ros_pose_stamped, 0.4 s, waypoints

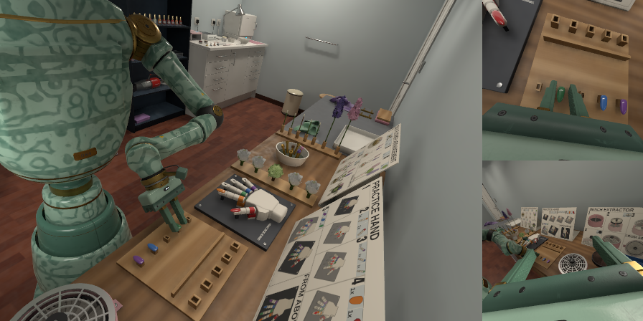R 370 -356 361, 69 70 -20, 72 -70 5, 110. L 444 83 37, 59 9 -80, 15 -99 0, 24. Base. Camera 802 -255 572, -44 73 -53, 78 60 18
right_pose: {position: {x: 0.3698, y: -0.3562, z: 0.3614}, orientation: {x: -0.706, y: -0.316, z: -0.591, w: 0.229}}
right_gripper: {position: 0.1100}
left_pose: {position: {x: 0.4443, y: 0.0831, z: 0.0368}, orientation: {x: -0.947, y: -0.072, z: -0.313, w: 0.026}}
left_gripper: {position: 0.0238}
base: {forward: 0.0000, left: 0.0000, turn_left: 0.000}

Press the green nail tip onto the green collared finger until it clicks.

right_pose: {position: {x: 0.3699, y: -0.3560, z: 0.3614}, orientation: {x: -0.706, y: -0.316, z: -0.591, w: 0.229}}
left_pose: {position: {x: 0.4445, y: 0.0834, z: 0.0382}, orientation: {x: -0.946, y: -0.072, z: -0.313, w: 0.026}}
left_gripper: {position: 0.0000}
base: {forward: 0.0001, left: -0.0001, turn_left: 0.000}
